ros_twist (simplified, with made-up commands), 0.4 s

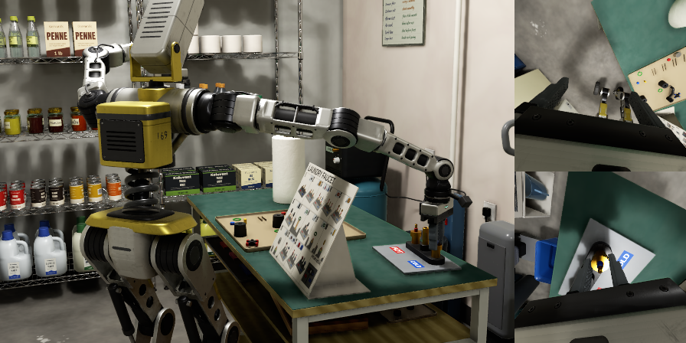R 275 -726 63, 0 -1 -100, -98 22 -1, 30. L 511 264 410, 0 0 -100, 2 -100 0, 110. Base. Camera -1357 -988 581, 88 43 -19, 44 -90 -2

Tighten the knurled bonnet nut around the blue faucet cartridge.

right_twist: {linear: {x: 0.000, y: 0.000, z: -0.005}, angular: {x: 0.02, y: 0.00, z: -1.52}}
right_gripper: {position: 0.000}
left_twist: {linear: {x: 0.000, y: 0.000, z: 0.000}, angular: {x: 0.00, y: 0.00, z: 0.00}}
left_gripper: {position: 0.110}
cmd_vel: {linear: {x: 0.000, y: 0.000}, angular: {z: 0.000}}
